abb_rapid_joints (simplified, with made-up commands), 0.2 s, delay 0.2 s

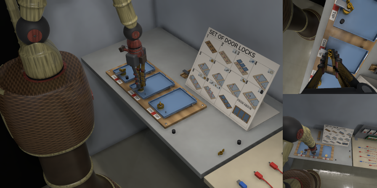R joints -1 15 48 106 0 11 54, 435 10 889, 0 0 -100, 80 60 0, 11. Torso joints 353. Base. Camera 86 -1443 1959, 19 77 -61, 95 -31 -10
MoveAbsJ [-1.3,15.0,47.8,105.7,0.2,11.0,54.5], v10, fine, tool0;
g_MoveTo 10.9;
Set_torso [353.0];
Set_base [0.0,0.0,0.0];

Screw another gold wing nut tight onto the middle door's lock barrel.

MoveAbsJ [-1.3,15.1,47.7,105.6,-0.1,11.1,55.8], v10, fine, tool0;
g_MoveTo 26.1;
